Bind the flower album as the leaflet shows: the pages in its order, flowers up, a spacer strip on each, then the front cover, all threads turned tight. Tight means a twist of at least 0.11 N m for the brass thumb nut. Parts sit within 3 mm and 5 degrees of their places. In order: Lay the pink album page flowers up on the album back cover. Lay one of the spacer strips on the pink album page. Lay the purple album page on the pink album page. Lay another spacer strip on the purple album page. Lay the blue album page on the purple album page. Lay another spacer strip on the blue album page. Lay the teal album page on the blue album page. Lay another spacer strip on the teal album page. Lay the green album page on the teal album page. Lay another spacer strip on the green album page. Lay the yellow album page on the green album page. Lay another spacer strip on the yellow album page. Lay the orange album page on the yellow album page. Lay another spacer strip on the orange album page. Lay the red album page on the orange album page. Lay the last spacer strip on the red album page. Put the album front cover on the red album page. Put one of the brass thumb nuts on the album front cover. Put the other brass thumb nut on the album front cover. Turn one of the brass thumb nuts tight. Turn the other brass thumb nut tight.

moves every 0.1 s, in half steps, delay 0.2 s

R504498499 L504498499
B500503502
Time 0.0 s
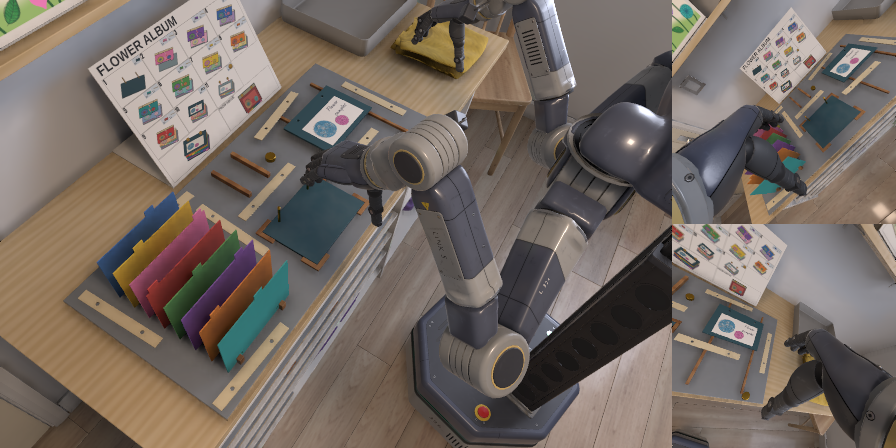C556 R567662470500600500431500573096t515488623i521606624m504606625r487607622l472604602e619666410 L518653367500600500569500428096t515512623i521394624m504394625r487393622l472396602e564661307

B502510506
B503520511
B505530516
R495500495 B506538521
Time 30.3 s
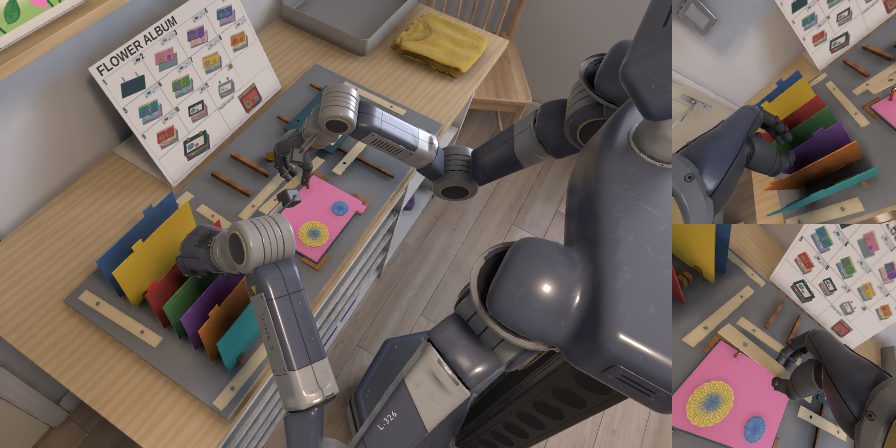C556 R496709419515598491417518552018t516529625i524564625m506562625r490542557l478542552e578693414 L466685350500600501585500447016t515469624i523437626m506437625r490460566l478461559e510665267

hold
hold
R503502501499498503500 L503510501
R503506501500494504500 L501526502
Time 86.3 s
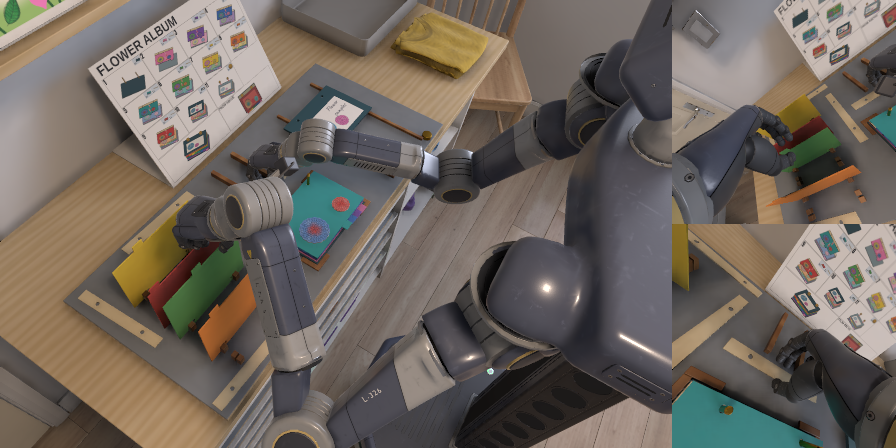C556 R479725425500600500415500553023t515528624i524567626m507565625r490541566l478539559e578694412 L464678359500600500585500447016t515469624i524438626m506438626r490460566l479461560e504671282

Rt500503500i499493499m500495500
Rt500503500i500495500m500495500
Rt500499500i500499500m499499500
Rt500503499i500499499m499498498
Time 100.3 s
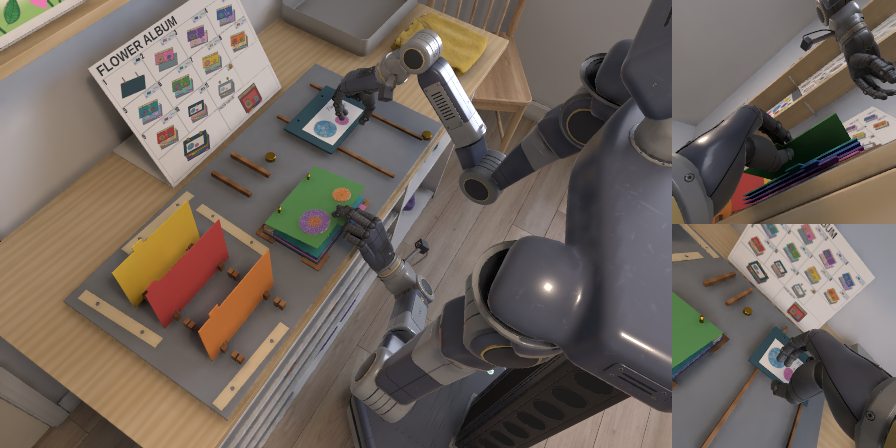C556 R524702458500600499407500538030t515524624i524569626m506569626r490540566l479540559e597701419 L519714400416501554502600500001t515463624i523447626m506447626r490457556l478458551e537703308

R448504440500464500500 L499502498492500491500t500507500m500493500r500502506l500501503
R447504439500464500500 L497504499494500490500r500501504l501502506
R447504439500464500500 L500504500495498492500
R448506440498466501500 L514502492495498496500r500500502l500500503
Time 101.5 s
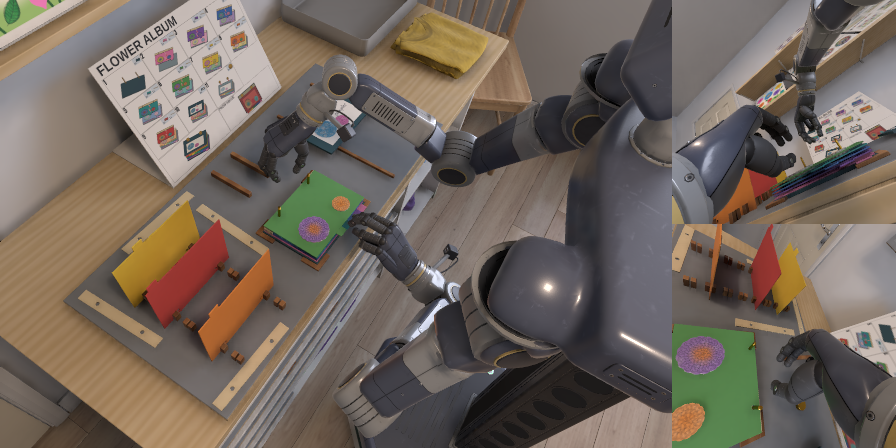C556 R489706418500600500410500457030t515524624i524569626m506569626r490540566l479540559e578691422 L527709390419527552523596486018t515470625i523437626m506438625r490459565l479461559e530700302

R448504440499464503500 L484436467481500469500e469472462
R448504440498466501500 L484436467481500469500
R451506441498466501500 L481436469481500469500
R454514446499468503500 L468432471481500469500
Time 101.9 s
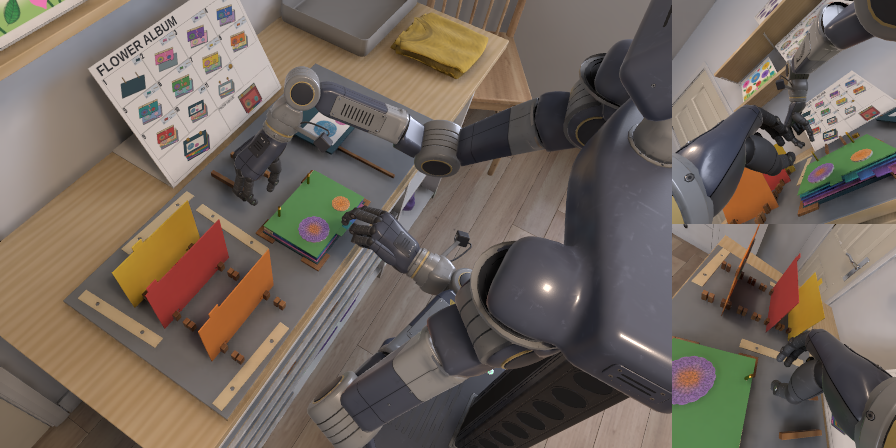C556 R477707405501600500425500434030t515524624i524569626m506569626r490540566l479540559e567683420 L524697382429553545545585471016t515469625i523437626m506438625r490460566l479461559e520692295

R461520456499474503500 L454432472481500469500
R479522473501484502500 L447440476484500475500
R495522489 L445450480486500481500e528510473
R502520499 L443460481486500481500e535520488
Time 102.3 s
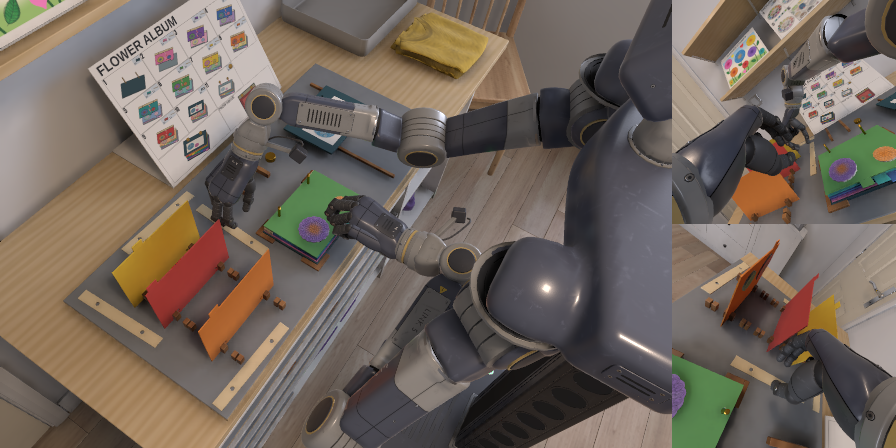C556 R467711394501600500441500419030t515524624i524569626m506569626r490540566l479540559e556670415 L516683375444575536563566460016t515469625i523437626m506438625r490460566l479461559e518689287

R504512502498500501500 L436472481486500478500e507502496
L429482481485500476500e467472492
L420488477484500475500e456460490
L411494475482500471500e454452484
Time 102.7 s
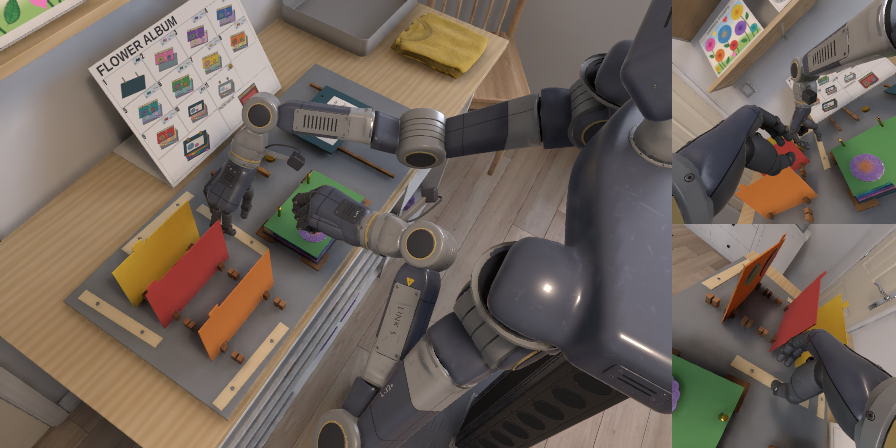C556 R466714394500600500442500418030t515524624i524569626m506569626r490540566l479540559e555669414 L502676371458587527573550454016t515469625i523437626m506438625r490460566l479461559e522690284

L408498473481500469500e452442480
L408500473481500469500e457444484
L413504474482498471500e464452494
L421506479483500473500
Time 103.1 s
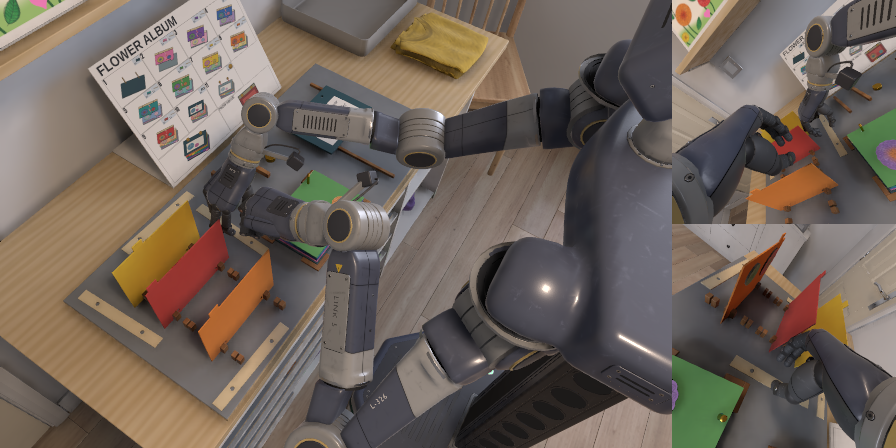C556 R466715394500600500442500418030t515524624i524569626m506569626r490540566l479540559e555669414 L482676364478597513582525448016t515469625i523437626m506438625r490460566l479461559e512679280

L437506483486500478500
L457506487490500485500
R504498500 L477504493496500493500
L493500497
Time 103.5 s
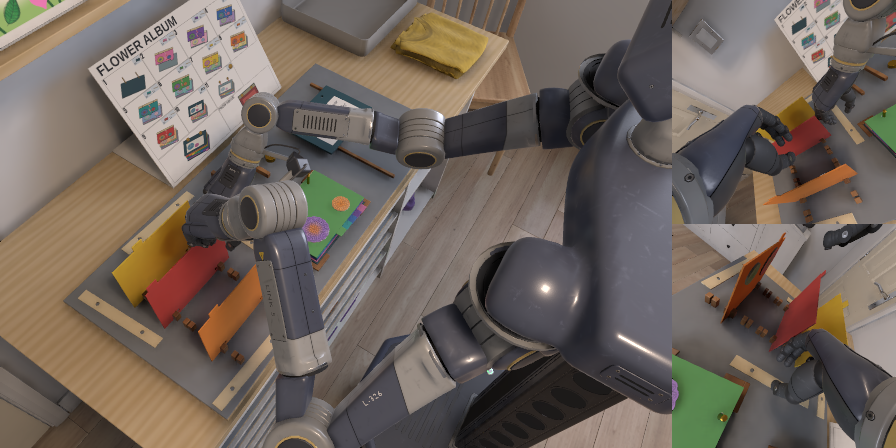C556 R466715394500600500442500418030t515524624i524569626m506569626r490540566l479540559e555669414 L466677359498600501584503446016t515469625i523437626m506438625r490460566l479461559e505670280

L502498499500498500500
hold
hold
hold
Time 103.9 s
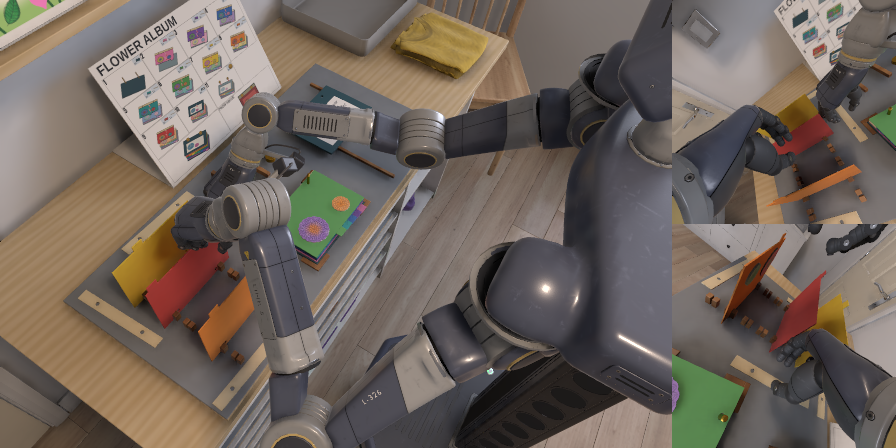C556 R466715394500600500442500418030t515524624i524569626m506569626r490540566l479540559e555670414 L464678358500600500585500447016t515469625i523437626m506438625r490460566l479461559e504669280

hold
R504498502 L504500502
L505500504
hold
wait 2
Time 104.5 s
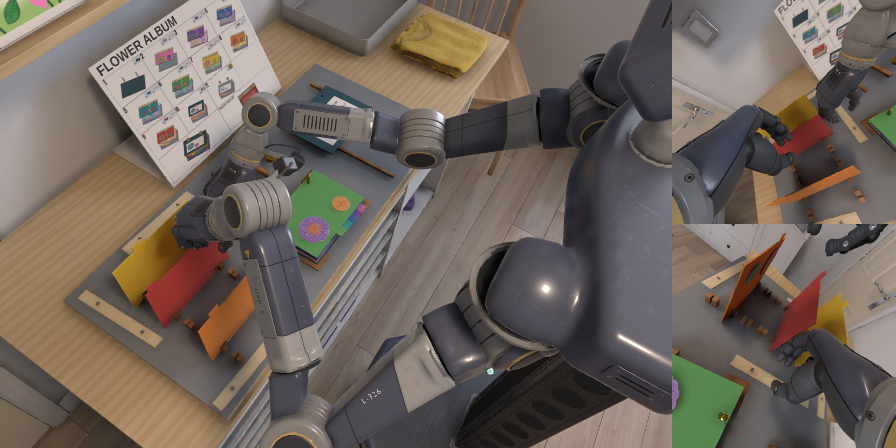C556 R466715394500600500442500418030t515524624i524569626m506569626r490540566l479540559e555669414 L464678359500600500585500447016t515469625i523437626m506438625r490460566l479461559e504669280

R503510505
R501524509
R499534510
R500536507
R504534502
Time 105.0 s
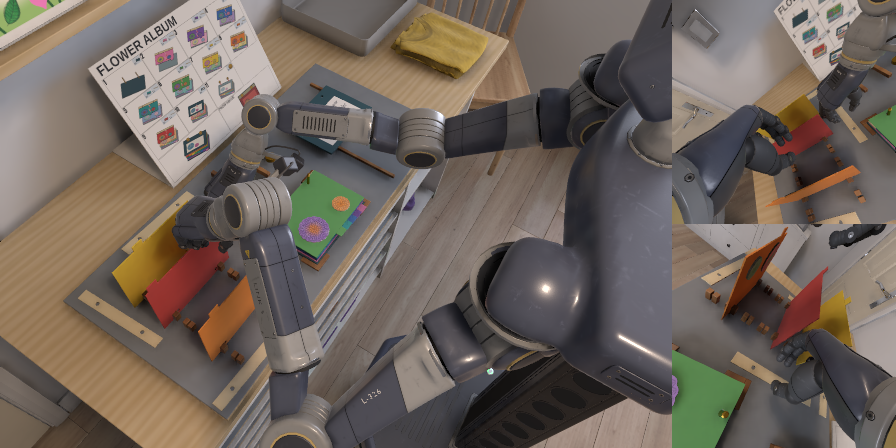C556 R466717395500600500442500418030t515524624i524569626m506569626r490540566l479540559e555669414 L464678359500600500585500447016t515469625i523437626m506438625r490460566l479461559e504669280

R504526500
R504514500
hold
hold
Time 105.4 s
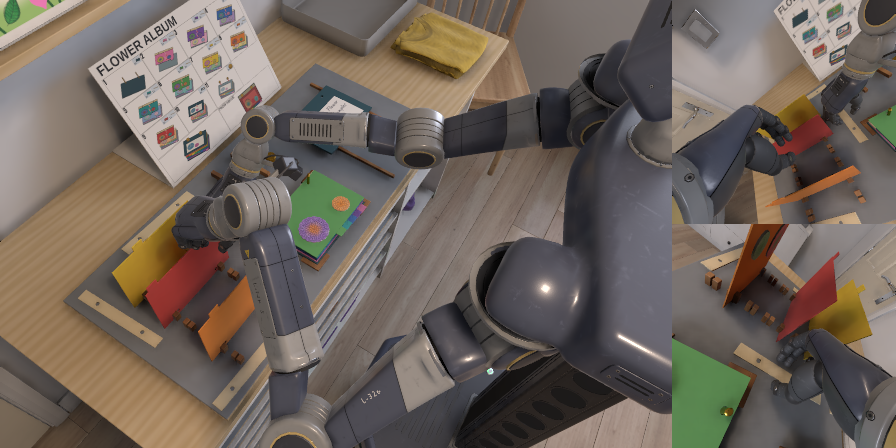C556 R466725396500600499442500418030t515524624i524569626m506569626r490540566l479540559e554668413 L464678359500600500585500447016t515469625i523437626m506438625r490460566l479461559e504669280

Rt500505500i500494500m500494500 L503498501
hold
Rt500505500i500494500m500494500
Rt500506500i500494500m500494500
Ri500494500m500494500
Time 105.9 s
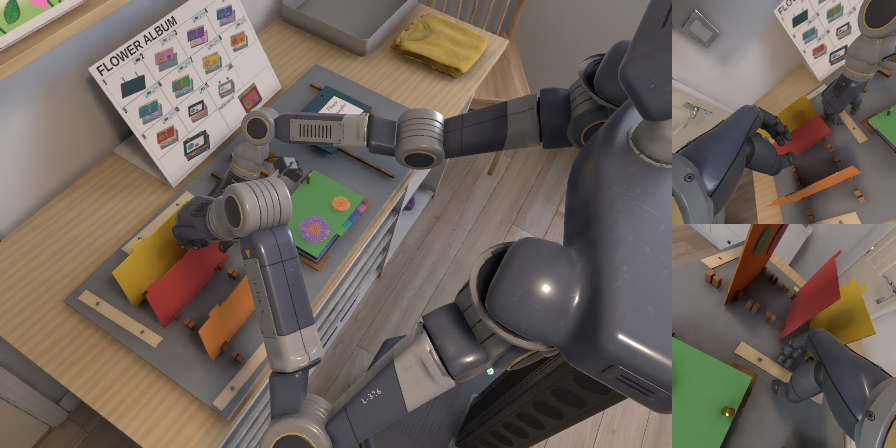C556 R466725396500600500442500418023t515526625i524564626m506565626r490540566l479540559e554668413 L464678359500600500585500447016t515469625i523437626m506438625r490460566l479461559e504669280

Rt500506500i500494500m500494500
Rt500507499i500494499m500494499
Rt500502499i500493499m500499499
Rt500505499i499498500m500498499
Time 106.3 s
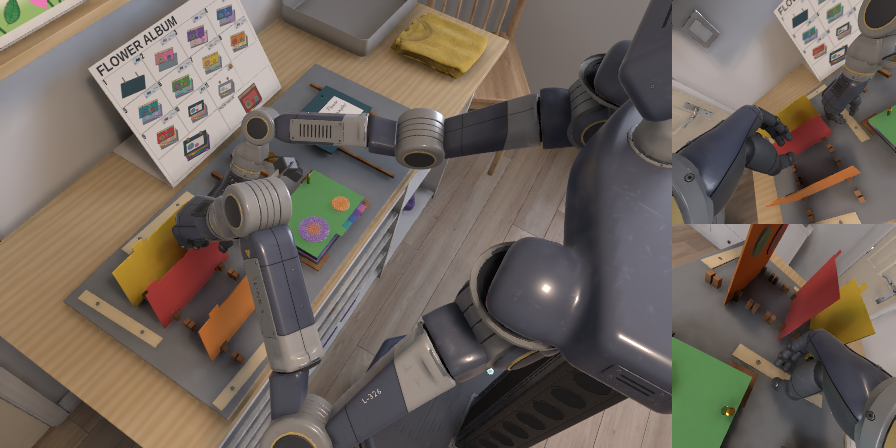C556 R466725396500600500442500418013t515529625i524558626m506558626r490540566l479540559e554668413 L464678359500600500585500447016t515469625i523437626m506438625r490460566l479461559e504669280

Rt501508498i499498499m500496498r500500498l500500498
Ri499498499r500500497 L503498501
Rt501508498l500500497
Rr500500497
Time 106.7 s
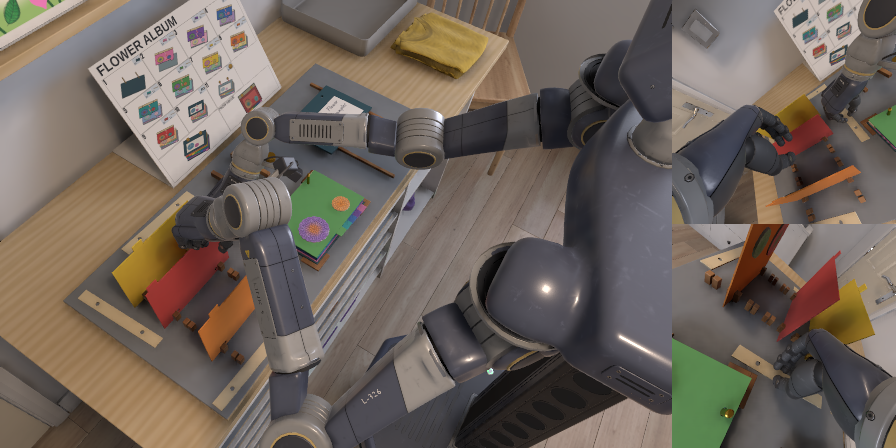C556 R466725396500600500442500418007t515533624i524553625m506556625r490540566l479540559e554668413 L464678359500600500585500447016t515469625i523437626m506438625r490460566l479461559e504669280

Rr500500497l500500498
Rr500500497l500501498
R503492501 L495496503
R503478501r499501498l500501498 L484492508
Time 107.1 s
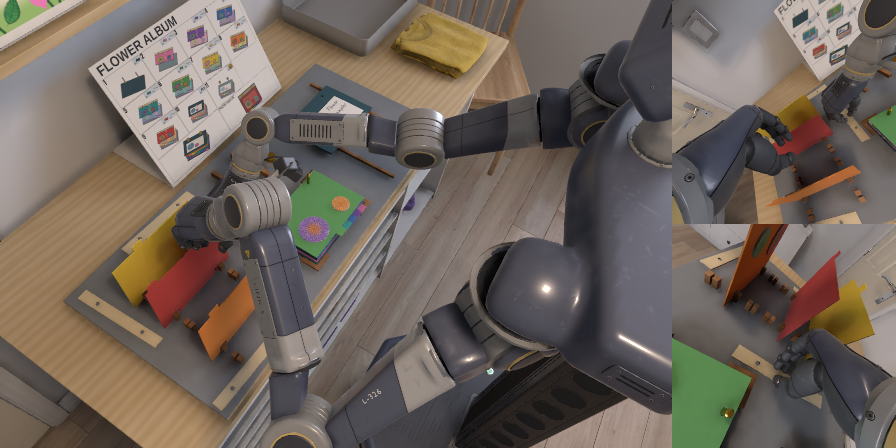C556 R466725396500600500442500418006t515533625i524554625m506556625r491540561l479540555e554668413 L464678359500600500585500447016t515469625i523437626m506438625r490460566l479461559e504669280

R507460503500504500500 L466488517
R513448506501512497500 L445486525
R518446510501522497500r500501499l500500499 L427490531e472466531
R520448513501532497500 L418500535e473468536
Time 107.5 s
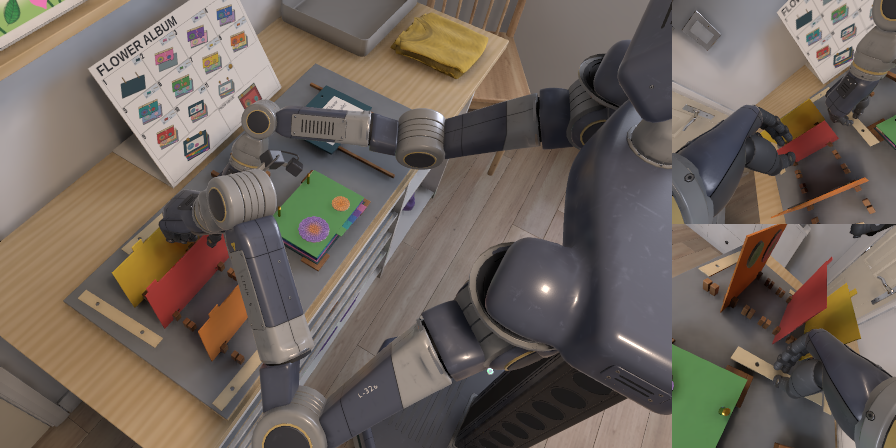C556 R466719396500600500440500420006t514534624i524553625m506556626r490541559l478541553e555669414 L458676361500600500585500447016t515469625i523437626m506438625r490460566l479461559e502667283

R523454514500536496500 L421518533e479482539
R523458514501536494500 L433538528e489498535
R523466514501536494500 L452542521
R523476514501536494500 L470536512
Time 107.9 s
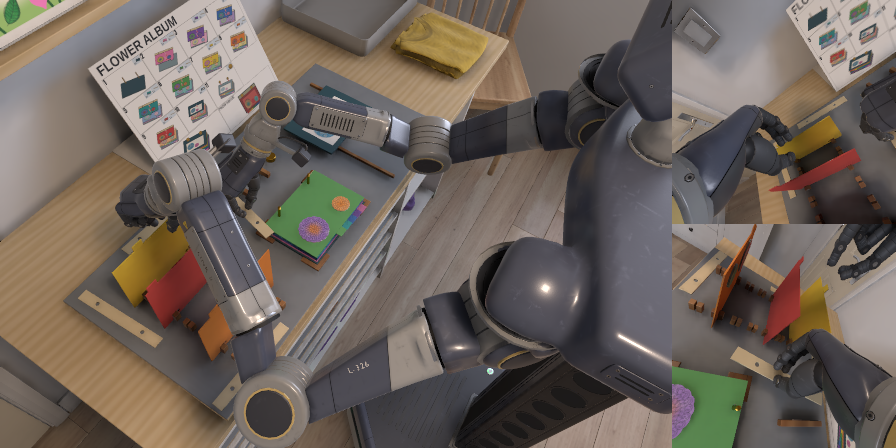C556 R470709399503600500423502437006t514534624i524553625m506556626r490541558l478541553e560676416 L440679368501600500585499447016t515469625i523437626m506438625r490460566l479461559e496661290

R523484514501536494500 L485522507
R525490513501536494500
R526496515500536496500 L503500501
R524500516500536496500
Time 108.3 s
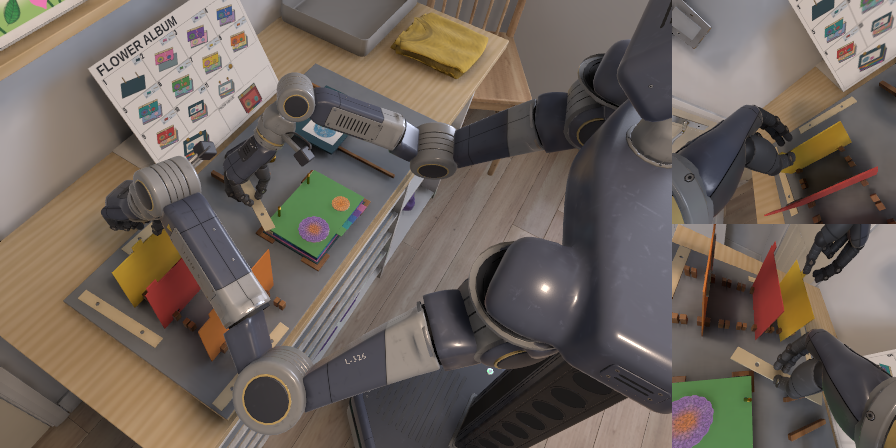C556 R475704402507600500408506461006t514534624i524553625m506556626r490541558l478541553e564681417 L433685371501600500585500447016t515468625i523437626m506438625r490460566l479461559e495662294

R521500515501536494500
R523500514501536494500
R523498514501536494500
R524500516501536494500
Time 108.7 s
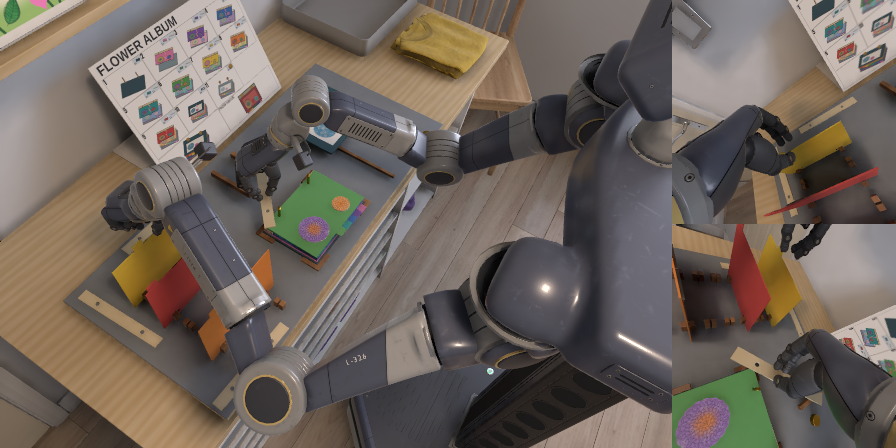C556 R479704405510599497401509488006t514534624i524553625m506556626r490541558l478541553e568685416 L433686371500600500585500447016t515468625i523437626m506438625r490460566l479461559e496662294

R523500514501536494500
R523502514501536494500
R523504514501536494500
R523506514501536494500
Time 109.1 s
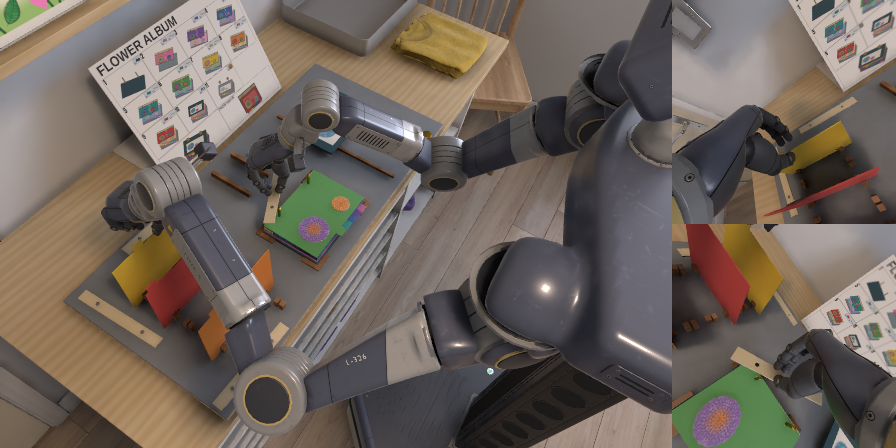C556 R484704408513599495402513516006t514534624i524553625m506556626r490541558l478541553e571688415 L433686371500600500585500447016t515468625i523437626m506438625r490460566l479461559e496662294

R523506514502534496500
R523506514502532496500
R519504512500526496500
R513502509501518497500
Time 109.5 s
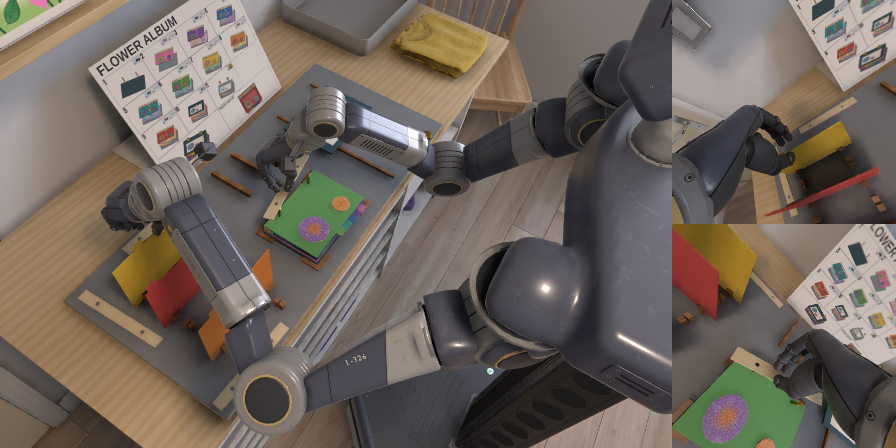C556 R489706411514599492411516542006t514534624i524553625m506556626r490541558l478541553e572690413 L433686371500600500585500447016t515468625i523437626m506438625r490460566l479461559e496662294

R509502504502510499500
hold
hold
hold
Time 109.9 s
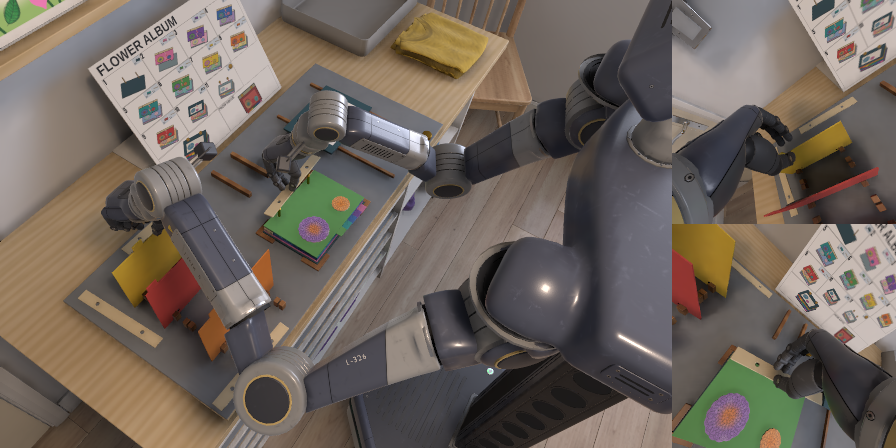C556 R491706412514599491417517553006t514534624i524553625m506556626r490541558l478541553e573690413 L433686371500600500585500447016t515468625i523437626m506438625r490460566l479461559e496662294

hold
R503506501500504500500 L501512502
R503512501501506502500 L498526504
R503514501502506503500 L500534504
R503510501502506503500 L500534504
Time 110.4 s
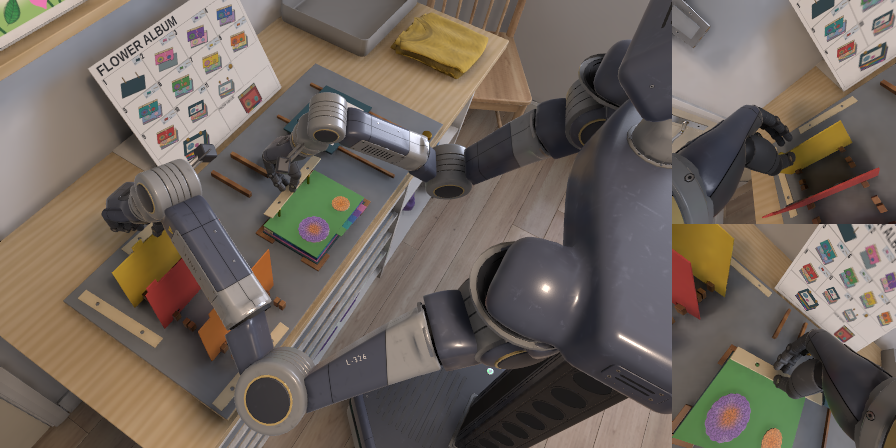C556 R491707412514599491418517554006t514534624i524553625m506556626r490541558l478541553e573690412 L433688371500600500585500447016t515468625i523437626m506438625r490460566l479461559e496663294

R503508501 L501532502
R503506501 L503526501
R504504502 L504514500
R504502502 Lt500495500i500506500m500504500
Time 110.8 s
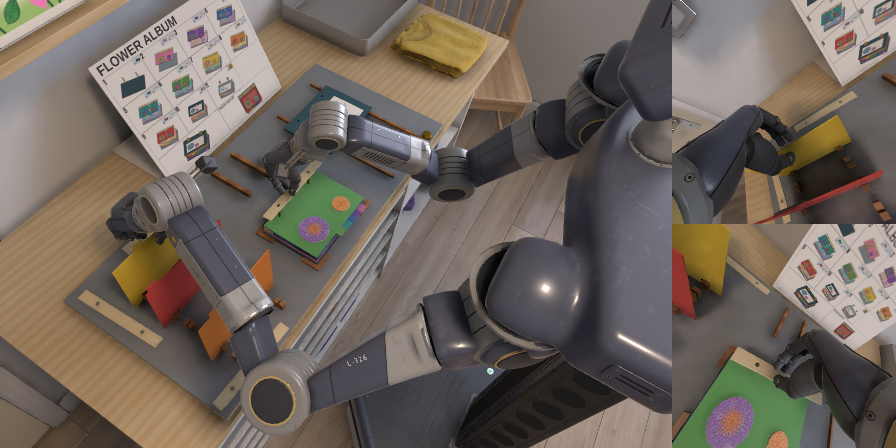C556 R491710412513599492419515557006t514534624i524553625m506556626r490541558l478541553e575692412 L433695371500600500585500447016t515468625i523437626m506438625r490460566l479461559e497666295

R504502500 Lt500494500m500505500
Lt500494499i500507499m500505500
R504500500 Lt500494499i500507499m500505500
R504500500 Li500506500m500505500
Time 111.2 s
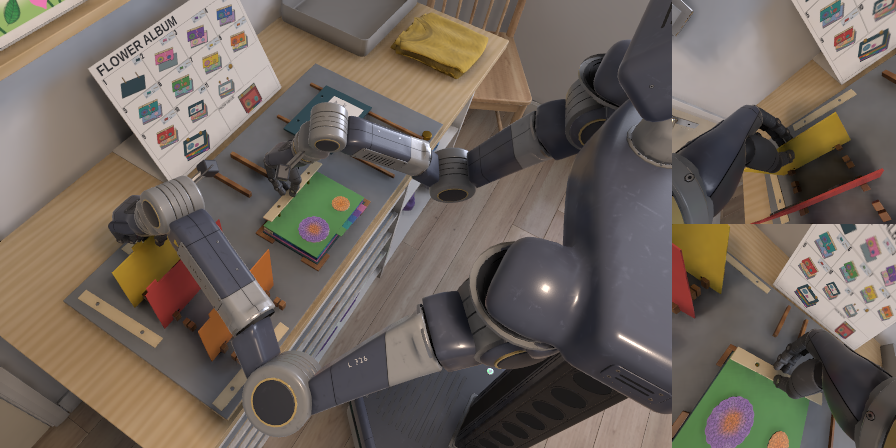C556 R491711412513599492419515557006t514534624i524553625m506556626r490541558l478541553e575692412 L433697371500600500585500447007t515464625i523443626m506442625r490460566l479461559e498668295

R503502501 Lt500497500m500505500
R501502502 Lt501495498i499504498m500502498
R501504502 Lt502479491i497510495m500508495r500500498l500500498
R501504502 Lt505466482i496516491m499514491r500500497
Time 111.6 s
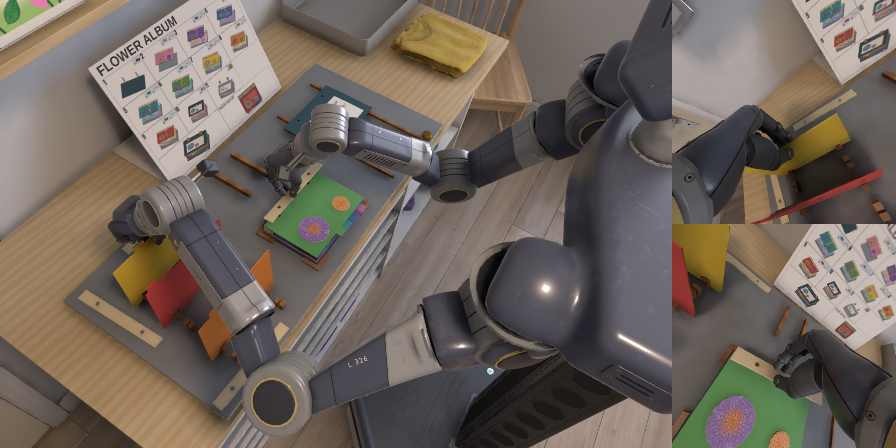C556 R491711412513599492419515557006t514534624i524553625m506556626r490541558l478541553e575693411 L433696371500600500585500447000t515461625i524447626m506447626r490460566l479461559e498668295

R503502501 Lt505464479i496519490m498516490r500500497l501500497
Li497520490r500500497
Lt506466480r500500497l501499498
Lr500500497l500500498
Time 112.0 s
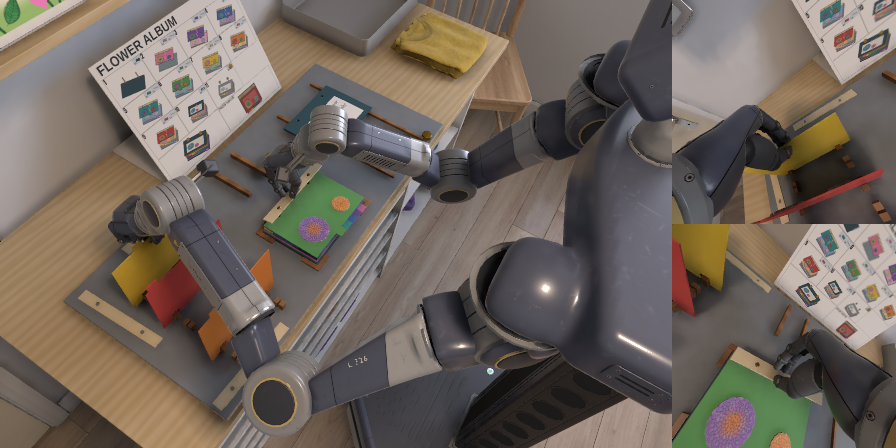C556 R491712412513599492419515557006t514534624i524553625m506556626r490541558l478541553e576693411 L433696371500600500585500447000t515458623i521448625m507447624r490460563l479461557e498668295

Lr500500497l500500498
hold
Lr500499497l500499498
hold
hold
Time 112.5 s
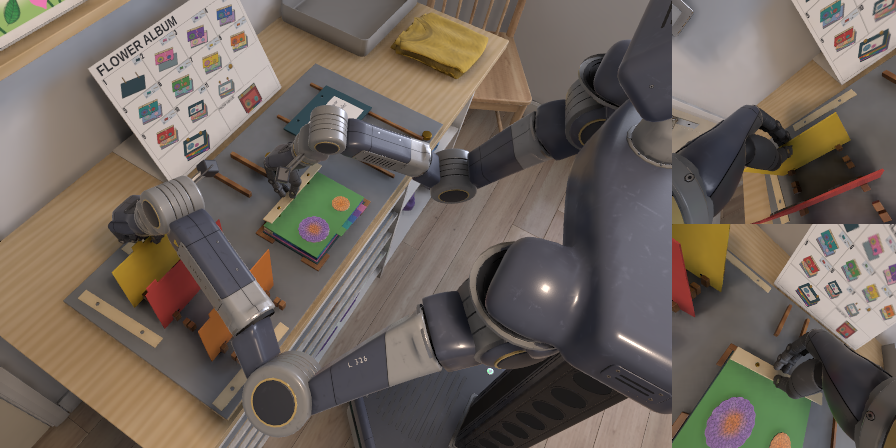C556 R491712412513599492419515557006t514534624i524553625m506556626r490541558l478541553e576693411 L433696371500600500585500447000t515458623i522447625m508447624r490460559l479460554e498668295

Lm497516490r500499499l500499499
hold
hold
R503504501503500505500 L502496499m498516491r499499499l500499499
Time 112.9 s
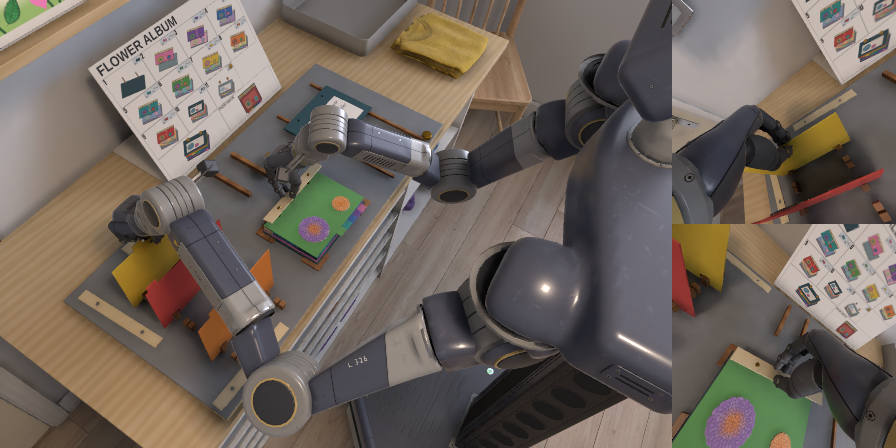C556 R491712412513599492419515557006t514534624i524553625m506556626r490541558l478541553e576693411 L433696371500600500585500447000t515458623i522447625m507447624r490459557l478459552e498668295

R504512500505500508500
R506516499506500510500
R504518500506502510500
R504518500506502510500
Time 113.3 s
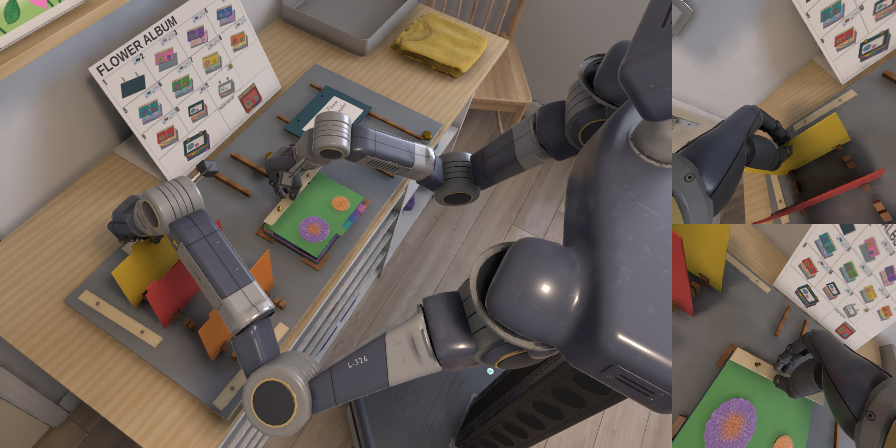C556 R491714412509599494419510557005t515534624i523552625m507556626r490541558l478541553e578694411 L433696371500600500585500447000t515458623i522447625m507447624r490458556l478458551e498668295

R504514500505500508500r500501499
Rt501503499i500504501m500500499r500500501l501500501
R503502501501500502500t501496500i501512501m500507500r500498503l500500502
Rt500491500i501512500m500512500r500499507l501498506
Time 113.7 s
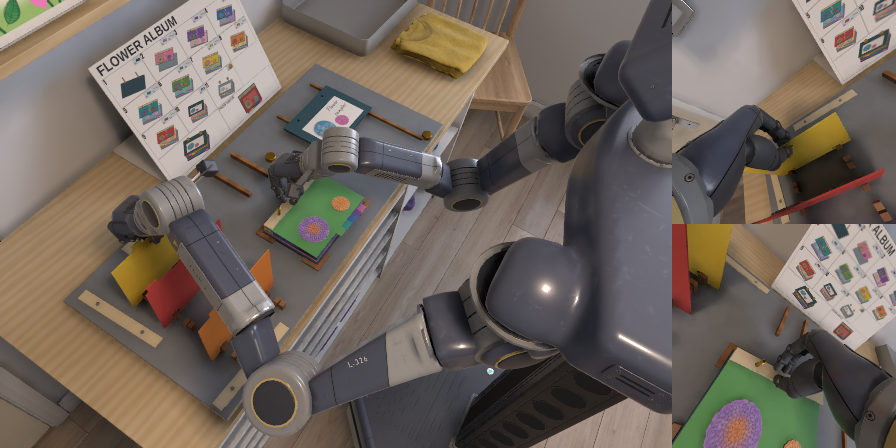C556 R491718412502600498418503558005t514534624i523551625m507557626r490542558l478541553e583698410 L433696371500600500585500447000t515458623i522447625m507447624r489458556l478458551e498667295

Rt500491500i500513500m500511500r500500504l500499504
Rr500500504l500500503
Rl500500502
Rr500500502
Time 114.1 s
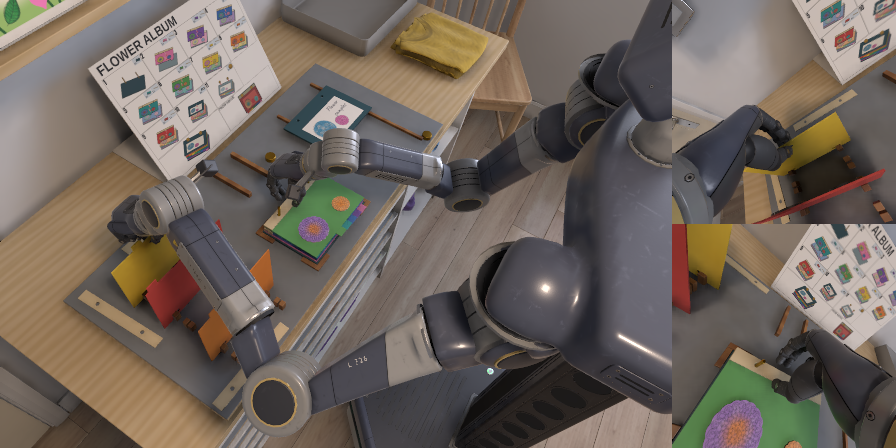C556 R491718412502600499418502558026t515526624i524566625m507568625r490541564l478540558e583698410 L432696371500600500585500447000t515458623i522447625m507447624r489458556l478458551e498667295

Rr500500501 Lm497517490r500499500
hold
L504496500
L504482500
R503496501 L505464504e488476503
R503484501 L513444518
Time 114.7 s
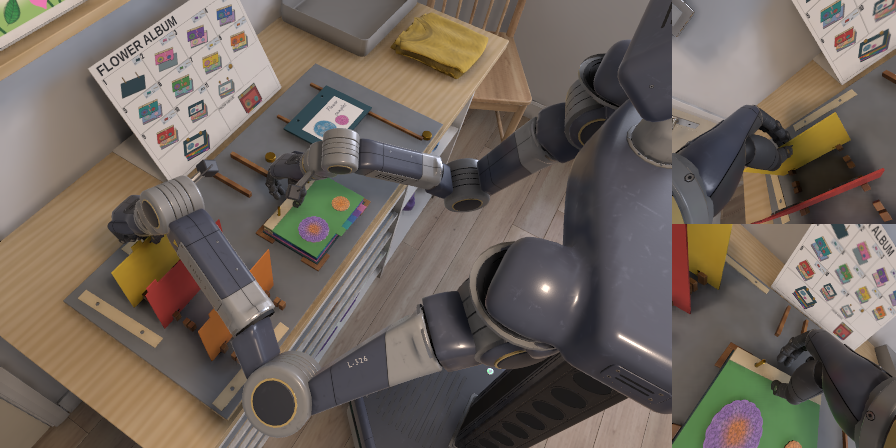C556 R491718412502600499418502558029t515524624i523569625m507569625r490540566l478539559e583698410 L433696371500600500585500447000t515458623i522447625m507447624r490457556l478458551e498667295

R504468502 L527434535
R508448505e481486514 L542440559
R514432515 L552454579
R530436540 L557466587
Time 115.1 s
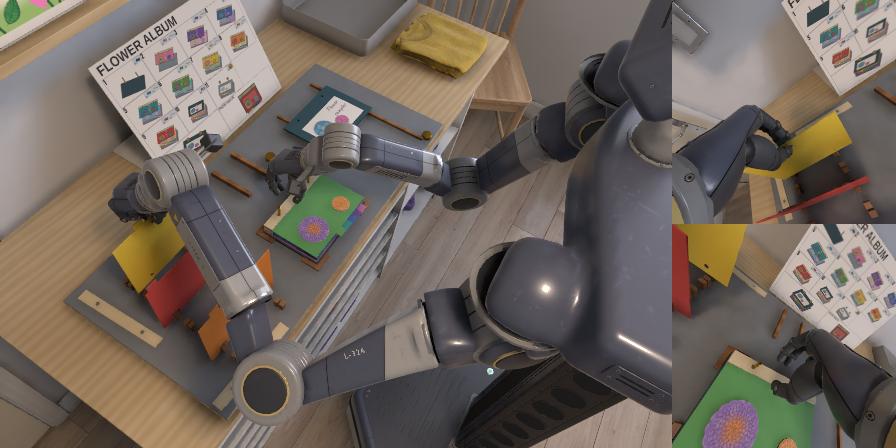C556 R492713412502600499418502558029t515524624i523569625m507569625r490540566l478539559e582697410 L436684377500600501585500447000t515458623i522447625m507447624r490457556l478458551e495662297

R547450560500498500500 L560474588e490474563
R557462573 L561480589
R562472577500498500500 L561486587499500503500
R563486578500496500500 L572494573505500508500
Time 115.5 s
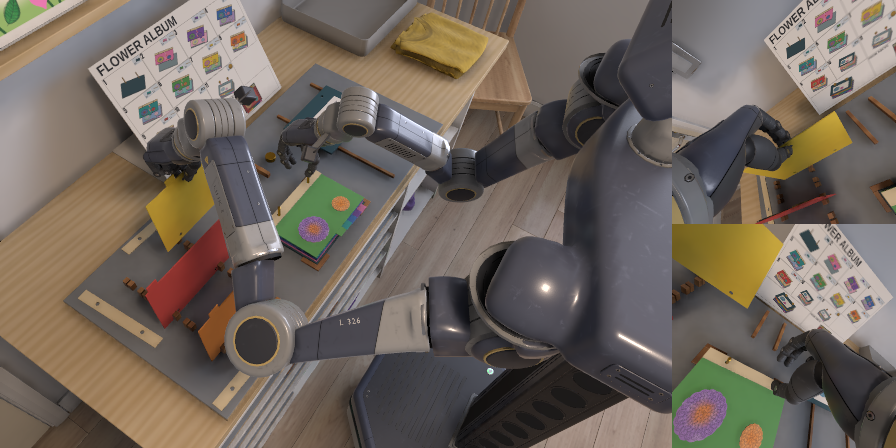C556 R499700422501600499418502557029t515524624i523569625m507569625r490540566l478539559e581695414 L448677396500600500585500447000t515458623i522447625m507447624r490457556l478458551e492656310

R563494578 L581498553512500519500e508516521
R562498577501498502500 L579502521516502525500
R561502575 L571504493518502529500
R559504576502498499500 L566506480521500529500
